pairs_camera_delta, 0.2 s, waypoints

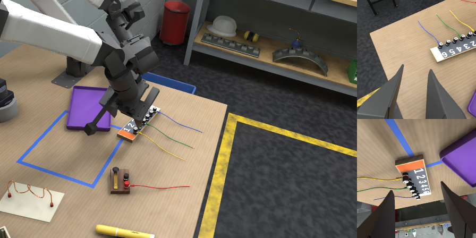R -140 3 931, 9 39 92, -88 -39 25, 75. L -99 -188 1099, 53 85 -3, -78 48 -41, 40. Camera 654, 18 -78 -60

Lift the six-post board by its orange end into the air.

R: position x=-2 y=+13 z=+11 rotation rx=+0.0 ry=-0.8 rz=-1.0 | L: position x=+2 y=+0 z=-8 rotation rx=+4.5 ry=+4.8 rz=+1.8 grip=-18
